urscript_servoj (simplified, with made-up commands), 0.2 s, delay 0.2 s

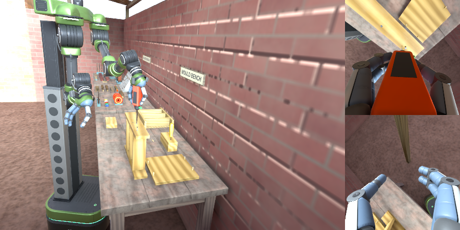R joints 55 -12 139 0 -69 135, 263 -590 358, -14 -59 -80, -92 37 -11, 70, tips 0 -44 146, 12 42 147, -12 43 147. L joints -57 55 59 -16 -76 -156, 502 -373 426, 0 -1 -100, 85 -53 1, 35, tips 0 26 144, 12 -27 145, -12 -26 146. Torso joints 749. Base. Camera 723 -1503 745, -2 95 -31, 100 5 8
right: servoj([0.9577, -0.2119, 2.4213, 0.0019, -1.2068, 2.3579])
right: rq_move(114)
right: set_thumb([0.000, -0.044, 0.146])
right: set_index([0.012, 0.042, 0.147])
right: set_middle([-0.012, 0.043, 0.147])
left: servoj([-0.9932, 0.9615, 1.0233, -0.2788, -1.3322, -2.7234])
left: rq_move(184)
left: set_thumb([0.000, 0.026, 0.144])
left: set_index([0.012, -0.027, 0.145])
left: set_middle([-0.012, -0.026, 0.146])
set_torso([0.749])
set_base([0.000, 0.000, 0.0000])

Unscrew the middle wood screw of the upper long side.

right: servoj([0.9574, -0.2145, 2.4244, 0.0015, -1.2064, 2.3581])
right: set_index([0.012, 0.043, 0.147])
left: servoj([-0.9924, 0.8628, 1.2459, -0.3344, -1.4793, -2.6720])
left: rq_move(214)
left: set_thumb([0.000, -0.006, 0.129])
left: set_index([0.012, -0.001, 0.137])
left: set_middle([-0.012, 0.001, 0.137])
